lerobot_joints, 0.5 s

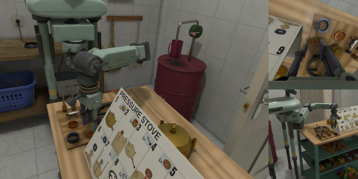R joints -52 104 77 113 71 96 10, 656 -51 84, 0 0 -100, -96 -28 0, 38. Torso joints 607. Base. Camera 1225 -196 563, -76 43 -49, 46 89 7
{"j1.pos": -52.2, "j2.pos": 104.4, "j3.pos": 77.2, "j4.pos": 112.9, "j5.pos": 71.5, "j6.pos": 95.8, "j7.pos": 10.4, "grip.pos": 31, "t1.pos": 606.8, "forward.pos": 0.0, "left.pos": 0.0, "turn_left.pos": 0.0}

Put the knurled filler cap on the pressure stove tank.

{"j1.pos": -52.8, "j2.pos": 101.3, "j3.pos": 81.8, "j4.pos": 117.1, "j5.pos": 76.4, "j6.pos": 91.8, "j7.pos": 8.3, "grip.pos": 31, "t1.pos": 606.8, "forward.pos": 0.0, "left.pos": 0.0, "turn_left.pos": 0.0}
